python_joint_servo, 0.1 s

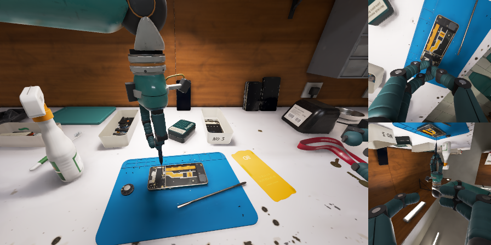R joints -15 49 3 120 -40 44 -5, 338 -223 932, 50 87 0, -87 50 -1, 33, tips 0 -26 130, 12 25 131, -12 24 131. L joints 85 40 -73 97 -100 86 -79, 449 58 864, 0 0 -100, -90 -44 0, 0, tips 0 9 145, 12 -7 147, -12 3 143. Torso joints 470. Base. Head -1 29. Camera 199 -1 1047, 88 -1 -48, -1 -100 0
right.servo_j([-0.254, 0.861, 0.046, 2.087, -0.702, 0.766, -0.095])
right.gripper.move(0.033)
right.move_thumb(0.000, -0.026, 0.130)
right.move_index(0.012, 0.025, 0.131)
right.move_middle(-0.012, 0.024, 0.131)
left.servo_j([1.481, 0.693, -1.282, 1.702, -1.739, 1.493, -1.372])
left.gripper.move(0.000)
left.move_thumb(0.000, 0.009, 0.145)
left.move_index(0.012, -0.007, 0.147)
left.move_middle(-0.012, 0.003, 0.143)
torso.move(0.470)
base.move(0.000, 0.000, 0.000)
head.move(-0.010, 0.498)

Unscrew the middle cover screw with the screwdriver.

right.gripper.move(0.034)
right.move_middle(-0.012, 0.025, 0.131)
left.servo_j([1.466, 0.693, -1.269, 1.713, -1.756, 1.504, -1.080])
left.move_thumb(0.000, -0.004, 0.140)
left.move_index(0.012, 0.010, 0.139)
left.move_middle(-0.012, 0.006, 0.142)
head.move(-0.010, 0.495)
